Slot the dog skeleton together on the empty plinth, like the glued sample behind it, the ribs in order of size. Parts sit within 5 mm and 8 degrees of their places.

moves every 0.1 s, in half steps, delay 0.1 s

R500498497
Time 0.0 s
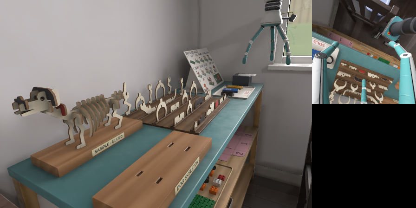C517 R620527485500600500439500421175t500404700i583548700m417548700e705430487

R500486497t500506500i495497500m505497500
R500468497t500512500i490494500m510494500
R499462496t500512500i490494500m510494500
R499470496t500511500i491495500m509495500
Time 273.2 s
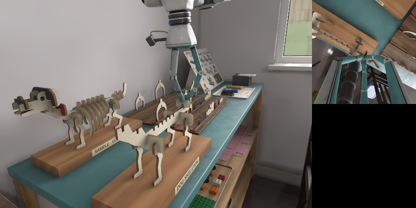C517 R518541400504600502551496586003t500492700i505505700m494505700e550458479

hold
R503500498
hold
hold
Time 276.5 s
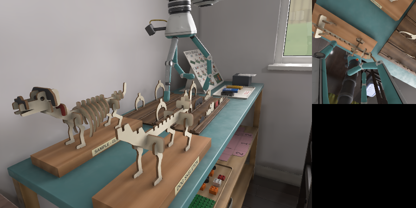C517 R517534400504600502551496586126t500398697i462478652m445532699e550455479

R502518493485506504500i499499491
R502526493478508504500i499500491
R504530492475508504500i499500491
R504530492475510504500i500500491
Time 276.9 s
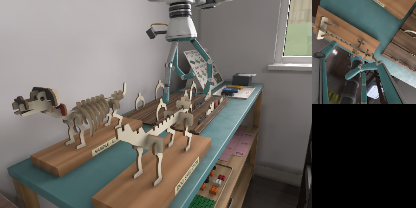C517 R517537399502600494554504584127t500398697i461478639m445532699e553457482

R506532491475510504500i500500492
R504532492475510504500i501500492
R504534492474510505500i501500492
R504542489474508505500i501501492
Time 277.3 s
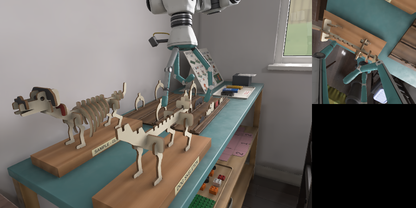C517 R518542397500598481558516580127t500398697i461478628m445532699e560462487

R504550485476508505500e542524526
R505546486482506503500i500500498e530520517
R503536490
hold
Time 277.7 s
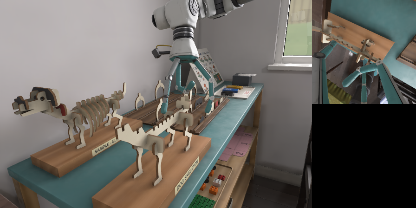C517 R518550395497595469561526575127t500398697i462478622m445532699e566466491

hold
hold
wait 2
R502502496
R504506495
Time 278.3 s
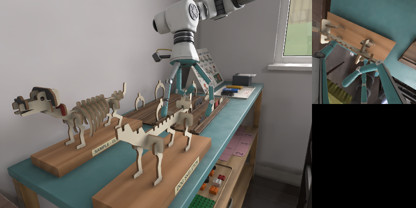C517 R518551395497595468561527574127t500398697i462478622m445532699e567467491

R504508495502500499500
R502506496
R500508497500500500500i501501501
R499508496498500504500i501501502
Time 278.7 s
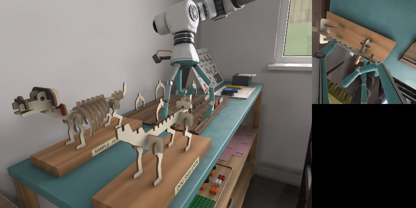C517 R518552394497595468561527574127t500398697i462478621m445532699e566467491

R499510496498498507500i501502504
R500512497497498510500i502502506
R499514498497498510500i502502507
R498514497497498510500i502502507
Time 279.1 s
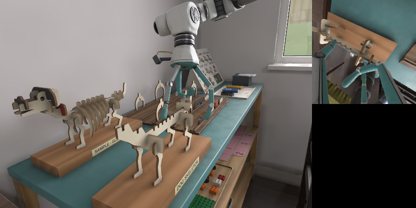C517 R517553394495594467560529575127t500398697i462478622m445532699e567468491

R499514496496498508500i502501505
R499512496496498508500i502500502
R499512496496498508500i501500499
R499512496497498510500i500500497
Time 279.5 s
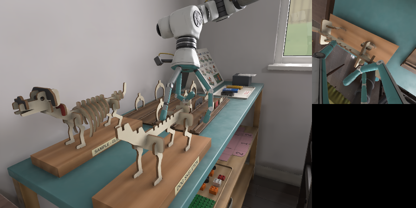C517 R516555394490593465558533574126t500397697i463478625m445532699e568469492

R500512497i499500496
R502508499i499500498
R503502498502500496500t500502500i499500501
R503498498503500490500t500502501i500501506
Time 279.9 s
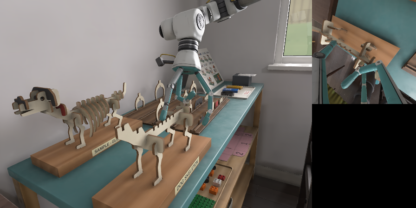C517 R516556393487592464556537574127t500397697i462477618m445532699e570469493

R503496498i501502510
R503498498502500496500t500503502i502503511
R502498499500500503500i503503509
R500498497497500510500t500503501i504502504
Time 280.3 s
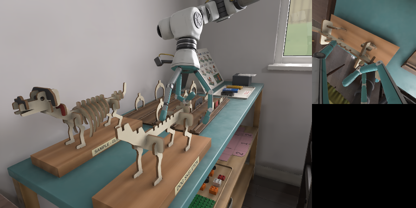C517 R516555393490593465557535575127t500398697i461478625m445532699e569469492

R500490497i504501499
R502482499t500500499i504500494
R502472499t500498499i502499492
R502468496i498499495
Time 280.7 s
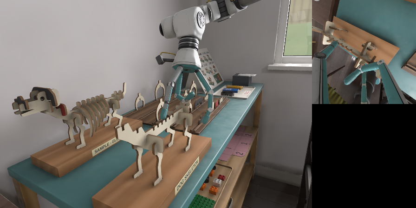C517 R516554393486592464556538574123t500400698i465479625m445532699e570469494

Rt500498500i497499500
R503486498t500499500i497500502
Ri499500502
hold
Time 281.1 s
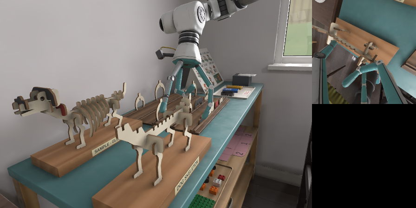C517 R516551393486592463556538574126t500398698i463478621m445532699e571467494

hold
R508498511502498496500
R517498525504498489500
R523498538505498486500
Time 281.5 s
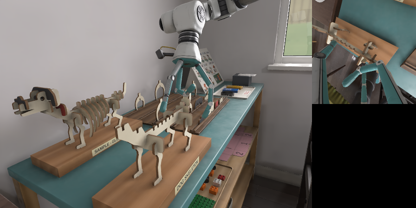C517 R516550394487592464556537574126t500398698i462478622m445532699e571467494

R527498539505498486500
R522504529
R514510515
R506512505
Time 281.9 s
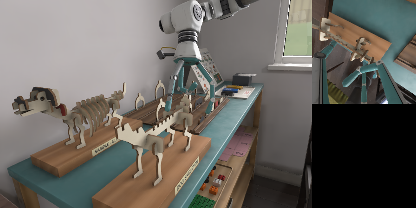C517 R520551400493594466557532576126t500398698i462478622m445532699e574466496

hold
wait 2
R503498498
hold
R503498498502500499500
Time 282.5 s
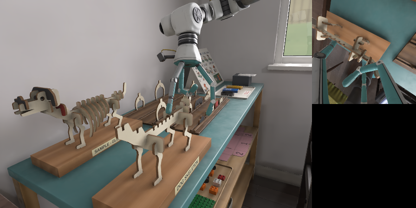C517 R520552401494594466557531576126t500398698i462478622m445532699e575467496

R503500498
R503502498502502496500
R503504498
R503506498
R502508496500500500500i500500501
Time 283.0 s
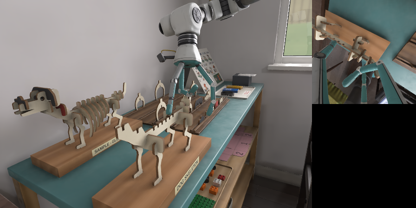C517 R521553401495594467558530576126t500398698i462478622m445532699e574467496

R501508494498500504500i500500502
R500510493498500507500i500500504
R500510493499500508500i500500505
R500512493497500510500i501501505
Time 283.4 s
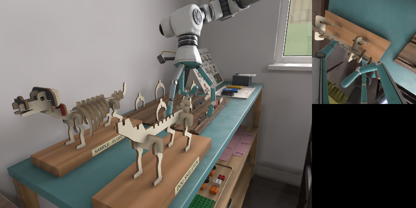C517 R520554400494594466558531576127t500398698i461478622m445532699e574467496

R500512493496500508500i502502505
R500514493496500508500t500500499i503503503
R498514491498500507500t500499499i504504502
R498516491498500507500i504504502
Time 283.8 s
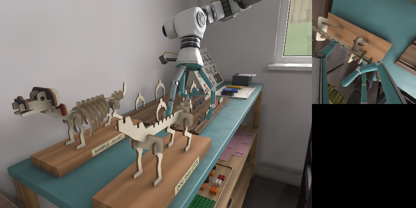C517 R520555400489593464556535575127t500399698i462477623m445532699e576468497

R498516491498500507500t500498499
Rt500498500i500502504
Rt500499501i498501507
R502506496504500495500i497500506
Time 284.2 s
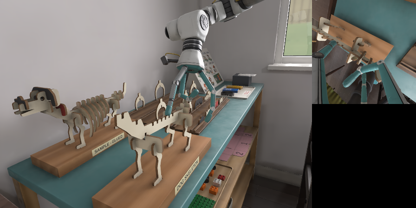C517 R519556399485591462554539574126t500396696i464479621m445532699e577469497

R502500496506500491500t500503502i497498505
R502498496506500491500t500505502
R500498497504500495500i501498500
R500498497501500502500i504498496
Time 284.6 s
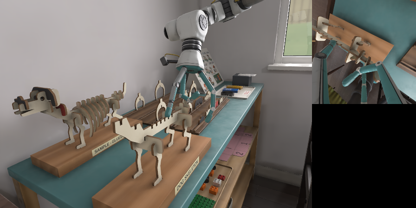C517 R519556399487592463556537574129t500396697i459478626m445532699e576469497

R500498497499500508500i503500496
R500486497i501502498e514486509
R500472497
R500454497500498503500t500502501
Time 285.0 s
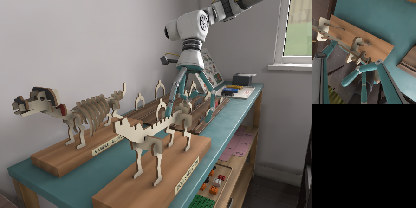C517 R519556399485592463555539574126t500399698i462477622m445532699e577468497

R502442496
R503436498
R503436498
R503454498
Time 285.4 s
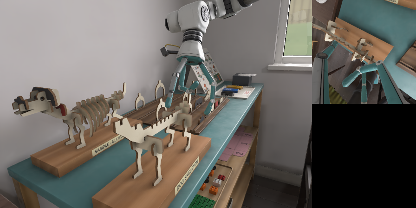C517 R519548399484591462554540574125t500401699i462478622m445532699e578465498

hold
R500488497
hold
hold
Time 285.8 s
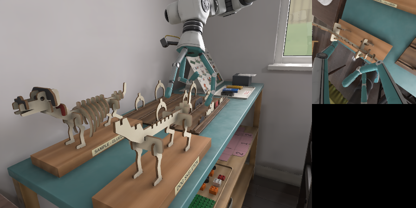C517 R519543399484591462553540574124t500401699i462478622m445532699e579463499

hold
R504496502512498496500
R505494506524496489500
R503492510535494486500
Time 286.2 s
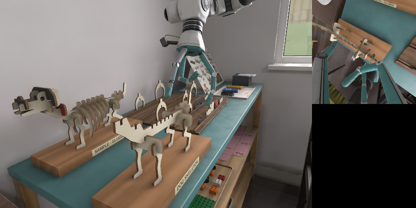C517 R519542399485592465553537576124t500401699i462478622m445532699e578463498

R501490512538494484500
R502490513539494485500
R505490514539492485500
R505492514539492485500
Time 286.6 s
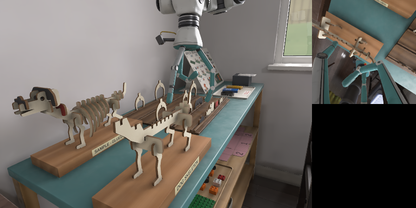C517 R520542403494598483553517583124t500401699i462478622m445532699e567461493

R504492512538492484500
R503494508529496488500
hold
hold
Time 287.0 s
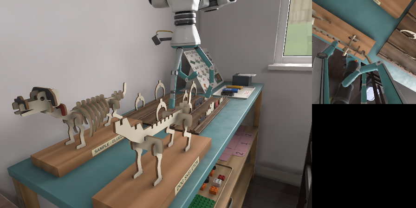C517 R520541406502600502550498586124t500401699i462478622m445532699e557459485

hold
hold
hold
Rt500497498i502501511m510494500
Rt500496498i508504517m521488501
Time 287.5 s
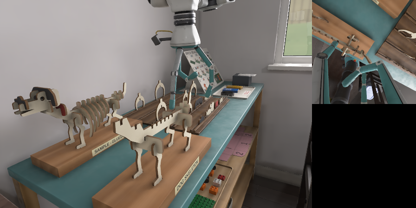C517 R520541406502600504550496586124t500401699i462478622m446531699e555459484

Rt500496498i508505517m516490502
Ri510506517m514492502
Ri511506516m514492501
Ri509505514m515491500
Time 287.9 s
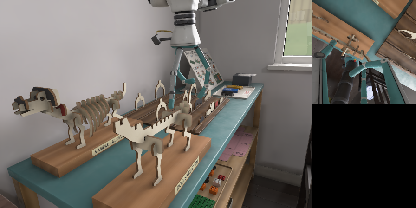C517 R520541406502600504550496586103t500396697i473484646m467519701e555459484

Ri506504511m516491499
Ri503502509m516491499
Ri503502508m513493498
Ri503502508m507496499
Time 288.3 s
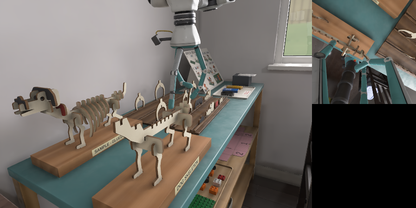C517 R520541406502600504550496586080t500396697i481489661m488507701e555459484

Ri503502508
Ri504502508
Ri504502508
Ri504502508
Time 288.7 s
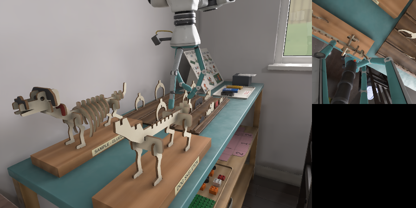C517 R520541406502600504550496586074t500396697i485492672m492505700e555459484

Ri499499505m487507500
Ri505503507m488507500
Ri506504508m487508500
Ri508505508m486508500
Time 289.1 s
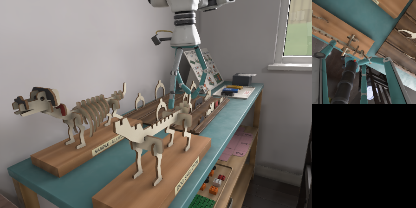C517 R520541406502600504550496586079t500396697i490494682m481511700e555459484

Ri506503507m487507500
Ri506503507
Ri506503506
Ri506504506
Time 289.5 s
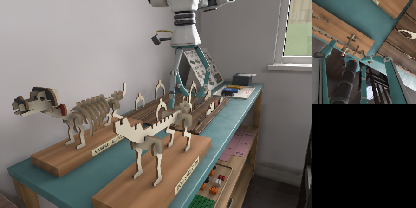C517 R520541406502600504550496586082t500396697i499499692m467519700e555459484

Ri506504506
Ri506504505
hold
hold
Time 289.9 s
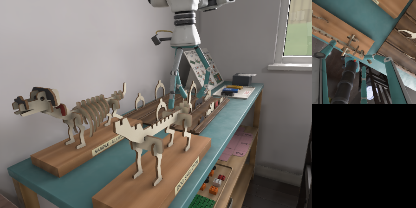C517 R520541406502600504550496586087t500396697i507504699m467519700e555459484

R505504496500504500500
R508512497502506499500e504498505
R508516497502506499500
R506516498
R503514498
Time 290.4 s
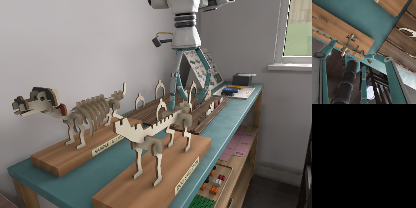C517 R521543406503600504552495585087t500396697i507505699m467519700e555459483

R503512498
hold
hold
hold
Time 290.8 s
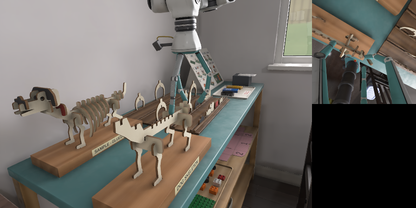C517 R521545406503600504553495585087t500396697i507505699m467519700e555460483

Rt500501500
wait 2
Rt500509503
Rt500513504
Rt500514505
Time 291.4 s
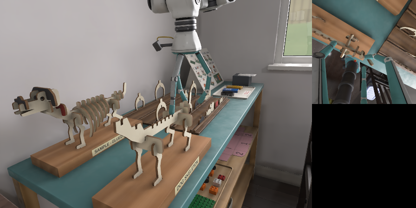C517 R521545406503600504553495585085t500400698i507505700m467519700e555460483

Rt500511504i500499500
Rt500504503i500499500
Rt500496500
Rt500489497
